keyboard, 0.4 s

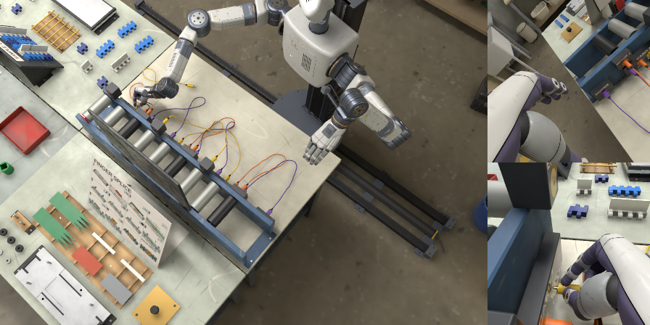R -540 1819 1025, -47 80 -38, -64 -1 77, 0, tips 8 43 121, 16 57 125, 7 45 62, -10 43 56, -22 41 51. L 209 1461 655, 0 100 0, 76 0 65, 96, tips 15 12 123, 21 -106 124, 4 -106 125, -13 -107 122, -28 -104 102. Base. Camera 1880, -3 93 38, 100 3 0

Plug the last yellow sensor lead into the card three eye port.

R> d3 r6 w9 e1 thumb 0 -1 1 index 0 0 1 middle 0 0 1
